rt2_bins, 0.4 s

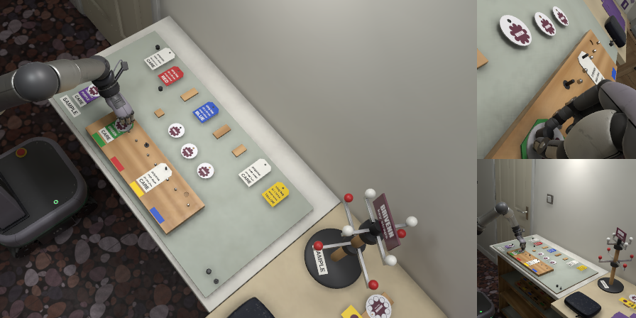R 402 -322 54, 1 0 -100, 0 -100 0, 4, tips 13 28 104, 13 52 106, 6 37 60, -8 34 53. Base. Camera 118 -1003 1314, 35 26 -90, 76 -63 11

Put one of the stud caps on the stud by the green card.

0 128 128 127 128 128 128 253 128 128 128 128 128 128 128 128 128 128 128 128 128 128 128
